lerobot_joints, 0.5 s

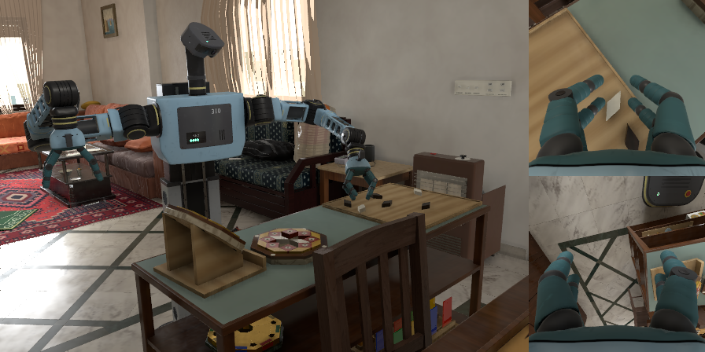R joints 129 98 -104 112 -85 115 106, 337 -463 1061, 0 0 -100, 0 100 0, 112, tips 19 -66 131, 19 66 131, -19 66 131, -19 -66 131. L joints 106 109 -120 116 -87 43 -113, 430 424 893, 55 -26 -79, -43 -90 0, 34, tips 19 25 131, 19 -25 132, -19 -25 131, -19 25 131. Torso joints 676. Base. Camera 1638 -563 1342, -86 44 -24, 46 88 -4
{"right_j1.pos": 129.0, "right_j2.pos": 98.3, "right_j3.pos": -103.8, "right_j4.pos": 112.4, "right_j5.pos": -85.2, "right_j6.pos": 115.0, "right_j7.pos": 105.8, "right_grip.pos": 100, "right_thumb_x.pos": 18.6, "right_thumb_y.pos": -65.9, "right_thumb_z.pos": 131.1, "right_index_x.pos": 18.6, "right_index_y.pos": 65.8, "right_index_z.pos": 131.2, "right_middle_x.pos": -18.6, "right_middle_y.pos": 65.8, "right_middle_z.pos": 131.2, "right_ring_x.pos": -18.6, "right_ring_y.pos": -65.8, "right_ring_z.pos": 131.2, "left_j1.pos": 105.7, "left_j2.pos": 108.9, "left_j3.pos": -120.0, "left_j4.pos": 115.8, "left_j5.pos": -86.8, "left_j6.pos": 43.4, "left_j7.pos": -113.3, "left_grip.pos": 30, "left_thumb_x.pos": 18.6, "left_thumb_y.pos": 24.8, "left_thumb_z.pos": 131.2, "left_index_x.pos": 18.6, "left_index_y.pos": -25.1, "left_index_z.pos": 131.5, "left_middle_x.pos": -18.6, "left_middle_y.pos": -25.2, "left_middle_z.pos": 131.1, "left_ring_x.pos": -18.6, "left_ring_y.pos": 24.6, "left_ring_z.pos": 131.2, "t1.pos": 676.2, "forward.pos": 0.0, "left.pos": 0.0, "turn_left.pos": 0.0}

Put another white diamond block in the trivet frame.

{"right_j1.pos": 129.0, "right_j2.pos": 98.4, "right_j3.pos": -103.8, "right_j4.pos": 112.4, "right_j5.pos": -85.2, "right_j6.pos": 115.0, "right_j7.pos": 105.8, "right_grip.pos": 100, "right_thumb_x.pos": 18.6, "right_thumb_y.pos": -65.8, "right_thumb_z.pos": 131.2, "right_index_x.pos": 18.6, "right_index_y.pos": 65.7, "right_index_z.pos": 131.2, "right_middle_x.pos": -18.6, "right_middle_y.pos": 65.7, "right_middle_z.pos": 131.2, "right_ring_x.pos": -18.6, "right_ring_y.pos": -65.7, "right_ring_z.pos": 131.2, "left_j1.pos": 106.0, "left_j2.pos": 108.9, "left_j3.pos": -122.3, "left_j4.pos": 113.4, "left_j5.pos": -84.4, "left_j6.pos": 42.2, "left_j7.pos": -118.7, "left_grip.pos": 30, "left_thumb_x.pos": 18.6, "left_thumb_y.pos": 24.8, "left_thumb_z.pos": 131.2, "left_index_x.pos": 18.6, "left_index_y.pos": -25.1, "left_index_z.pos": 131.5, "left_middle_x.pos": -18.6, "left_middle_y.pos": -25.7, "left_middle_z.pos": 131.5, "left_ring_x.pos": -18.6, "left_ring_y.pos": 24.6, "left_ring_z.pos": 131.3, "t1.pos": 676.1, "forward.pos": 0.1, "left.pos": 0.3, "turn_left.pos": 0.0}
